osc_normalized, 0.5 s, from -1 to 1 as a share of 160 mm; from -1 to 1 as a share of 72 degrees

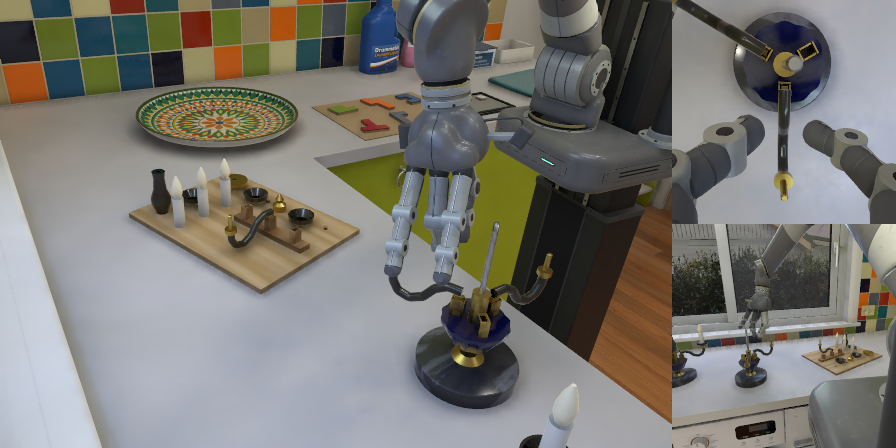R 562 316 212, -11 19 -98, 83 56 2, 28, tips 0 -27 176, 30 122 159, 0 24 178, -30 125 157. Camera 1015 836 609, -40 -76 -50, -90 44 5

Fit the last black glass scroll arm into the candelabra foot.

[0.077, -0.421, 0.009, 0.070, 0.007, -0.227, 0.63, 0.000, 0.000, 0.000, 0.000, 0.000, 0.000, 0.000, 0.000, 0.000, 0.000, 0.000, 0.000]
